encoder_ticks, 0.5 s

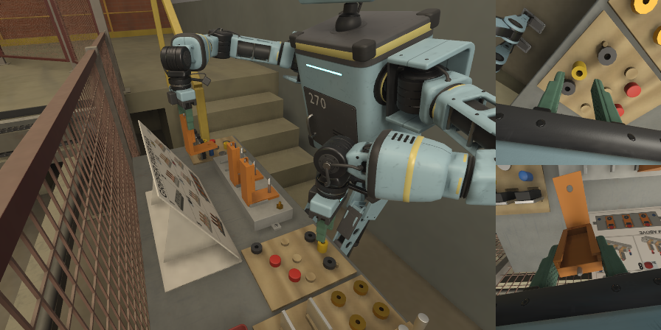R joints 119 33 -99 87 101 -89 42, 533 -183 208, 0 0 -100, -17 98 0, 50. L joints 90 74 -90 134 77 -83 1, 322 314 66, -1 1 -100, 86 50 0, 39. Torso joints 482. Base. Camera 660 674 546, -32 -79 -52, -92 39 -4
3402,2425,920,3034,3196,1040,2532,50,3076,2890,1025,3570,2920,1106,2058,39,482,0,0,2048

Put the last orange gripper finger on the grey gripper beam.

3450,2445,945,3254,3242,1033,2831,40,3075,2889,1025,3570,2919,1106,2058,39,482,0,0,2048
